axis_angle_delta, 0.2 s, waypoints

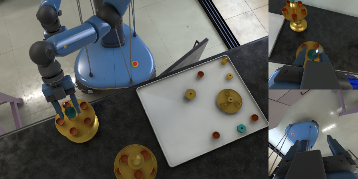R 240 -220 -1, 0 0 -100, 0 -100 0, 94. L 640 -127 210, 61 20 -77, 32 -95 0, 48. Base. Camera 910 74 1062, -37 3 -93, 8 100 0

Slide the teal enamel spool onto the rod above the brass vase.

right position: 0.0 0.0 0.0
left position: -0.1 0.0 0.2
base: 0.0 0.0 0.0
